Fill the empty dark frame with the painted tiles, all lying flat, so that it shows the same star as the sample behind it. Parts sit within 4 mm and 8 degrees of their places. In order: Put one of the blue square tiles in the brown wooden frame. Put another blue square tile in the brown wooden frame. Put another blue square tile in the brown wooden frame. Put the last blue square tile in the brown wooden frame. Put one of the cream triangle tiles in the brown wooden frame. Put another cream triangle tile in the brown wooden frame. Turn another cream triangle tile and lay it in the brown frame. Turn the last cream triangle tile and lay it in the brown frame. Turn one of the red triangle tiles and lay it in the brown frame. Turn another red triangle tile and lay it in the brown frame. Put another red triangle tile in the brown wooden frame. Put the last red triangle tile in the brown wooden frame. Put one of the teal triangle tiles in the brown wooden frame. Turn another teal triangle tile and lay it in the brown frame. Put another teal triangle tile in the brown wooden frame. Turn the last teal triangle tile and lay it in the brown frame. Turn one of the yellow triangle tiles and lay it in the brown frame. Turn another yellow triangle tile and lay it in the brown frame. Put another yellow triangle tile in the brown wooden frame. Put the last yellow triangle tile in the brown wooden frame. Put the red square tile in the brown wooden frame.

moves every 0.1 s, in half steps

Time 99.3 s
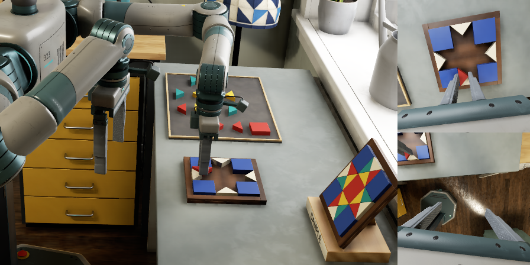C529 R466688560500600500484500401128e420653497 L521735628500600500505500400026e520660712

hold
L498498503
L498498503
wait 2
L498498503500500500510
L498498503500500500508
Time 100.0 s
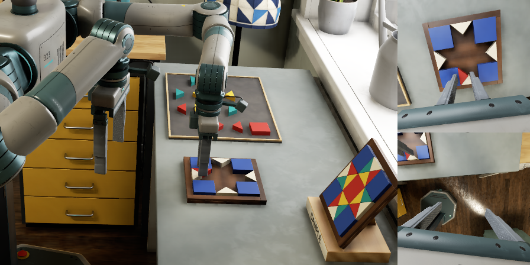C529 R466688560500600500484500401128e420653497 L520736628500600500506500400036e520660713

hold
hold
L497494501
L497486501
L496476510498504499500
L494470525498512499500
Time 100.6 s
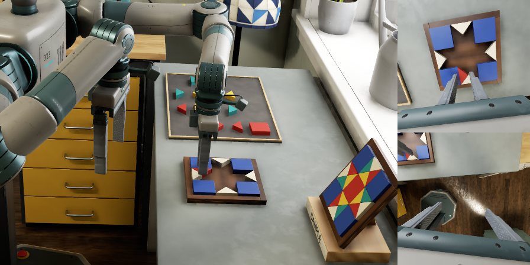C529 R466688560500600500484500401128e420653497 L520735628500600500506500400034e520659713

L491468549500522500500
L488470573500532500500e498478569
L486474592500538500506e496486587
L481480603500544500500e493490596
L481484608502548501500e490496601
